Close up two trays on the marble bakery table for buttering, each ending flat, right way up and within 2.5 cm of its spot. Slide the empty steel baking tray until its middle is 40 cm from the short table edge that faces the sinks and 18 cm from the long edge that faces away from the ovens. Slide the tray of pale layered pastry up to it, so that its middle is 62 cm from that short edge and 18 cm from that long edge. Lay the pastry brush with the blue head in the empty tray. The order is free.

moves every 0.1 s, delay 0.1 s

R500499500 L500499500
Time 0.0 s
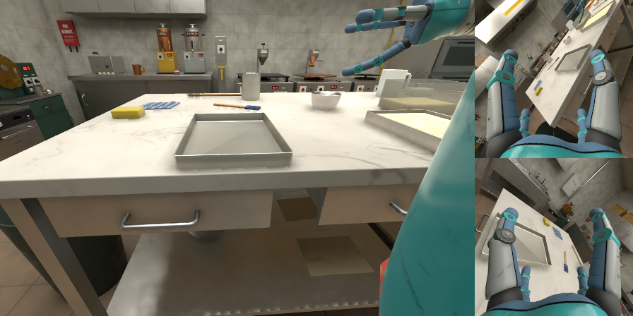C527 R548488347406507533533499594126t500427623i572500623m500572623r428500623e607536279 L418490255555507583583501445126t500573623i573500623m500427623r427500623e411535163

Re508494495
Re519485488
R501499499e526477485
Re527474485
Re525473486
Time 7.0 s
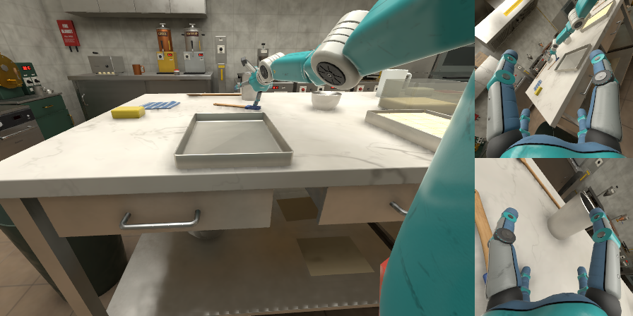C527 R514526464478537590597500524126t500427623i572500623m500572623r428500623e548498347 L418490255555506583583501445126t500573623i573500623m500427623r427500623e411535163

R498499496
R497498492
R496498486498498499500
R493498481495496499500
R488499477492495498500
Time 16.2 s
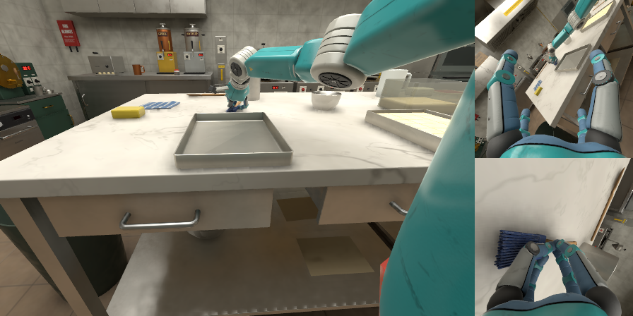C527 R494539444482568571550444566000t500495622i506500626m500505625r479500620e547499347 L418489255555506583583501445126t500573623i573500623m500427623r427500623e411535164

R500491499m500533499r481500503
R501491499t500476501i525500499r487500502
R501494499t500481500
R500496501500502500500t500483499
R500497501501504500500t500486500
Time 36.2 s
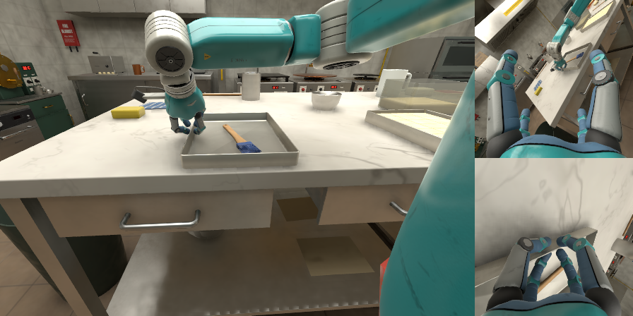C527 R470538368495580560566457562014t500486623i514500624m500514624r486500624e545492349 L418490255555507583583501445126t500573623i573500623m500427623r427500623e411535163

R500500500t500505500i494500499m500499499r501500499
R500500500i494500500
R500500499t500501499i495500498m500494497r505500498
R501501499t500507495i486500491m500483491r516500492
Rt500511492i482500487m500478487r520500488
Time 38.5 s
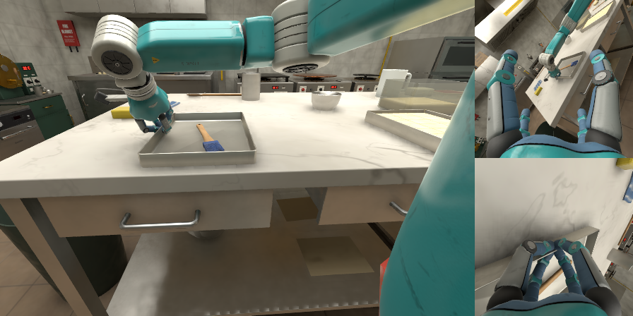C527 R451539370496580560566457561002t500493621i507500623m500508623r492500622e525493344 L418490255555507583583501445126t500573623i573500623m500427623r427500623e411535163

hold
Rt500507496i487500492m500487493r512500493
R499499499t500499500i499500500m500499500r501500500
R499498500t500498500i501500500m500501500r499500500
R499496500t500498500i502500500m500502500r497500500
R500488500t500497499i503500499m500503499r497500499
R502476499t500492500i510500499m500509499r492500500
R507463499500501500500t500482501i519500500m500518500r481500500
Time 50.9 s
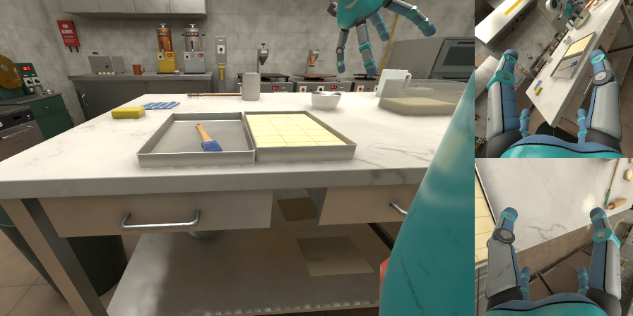C527 R570497362562579505561457433126t500427623i573500623m500573623r427500623e602446327 L418490255555507583583501445126t500573623i573500623m500427623r427500623e411535163

hold
hold
hold
hold
hold
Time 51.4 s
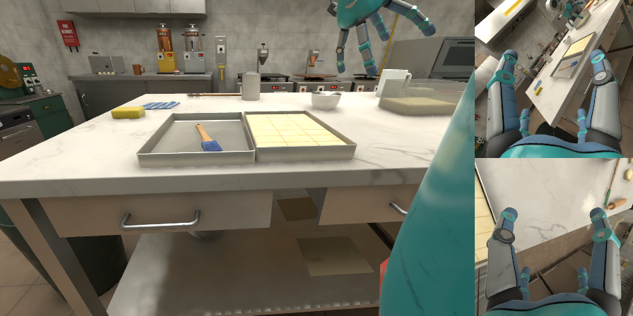C527 R570497362562579505560457433126t500427623i573500623m500573623r427500623e602446327 L418490255555507583583501445126t500573623i573500623m500427623r427500623e411535163

hold
hold
hold
hold
hold
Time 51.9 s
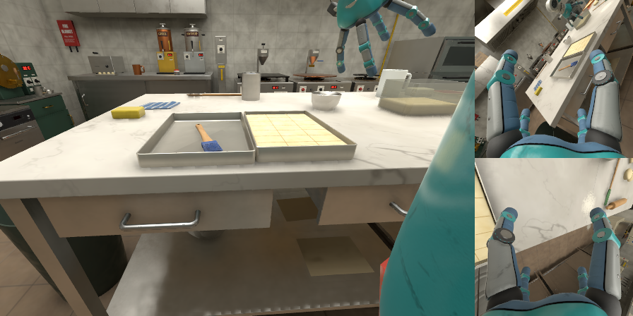C527 R570497362562579505560457433126t500427623i573500623m500573623r427500623e602446327 L418490255555507583583501445126t500573623i573500623m500427623r427500623e411535163

done
